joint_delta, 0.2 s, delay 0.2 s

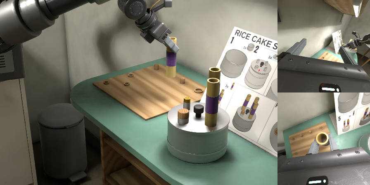R joints 118 26 -114 118 -63 -25 -7, 601 -161 210, 66 8 -75, 12 -99 0, 31. L joints 53 56 -27 137 -44 -25 -82, 539 192 361, 75 -66 -7, -66 -75 -3, 110. Torso joints 694. Camera 55 -1461 734, 28 85 -44, 95 -32 -1

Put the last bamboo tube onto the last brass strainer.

R560634466565475518490470 L503500499500498500503500 T499
